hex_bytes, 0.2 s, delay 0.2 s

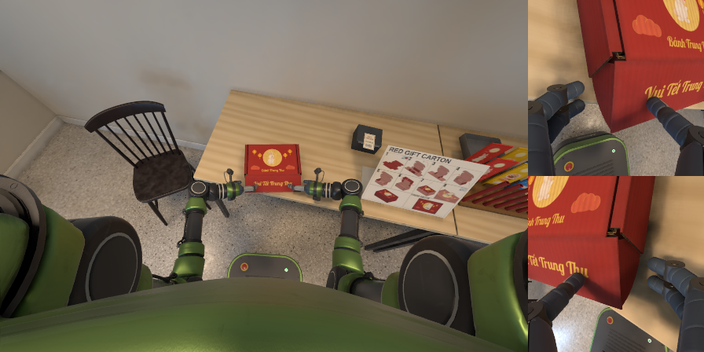R 155 845 376, -48 74 48, 88 40 27, 71, tips 0 -45 145, 12 44 147, -12 44 147. L -76 845 373, 47 74 49, 88 -40 -25, 70, tips 0 44 145, 12 -44 147, -12 -43 147. Base. Camera 1694, 0 89 45, 100 0 0

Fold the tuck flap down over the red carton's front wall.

8008008008008008008C880080080080080080080080080080080080080080080076A800800800800800800800800800800800800
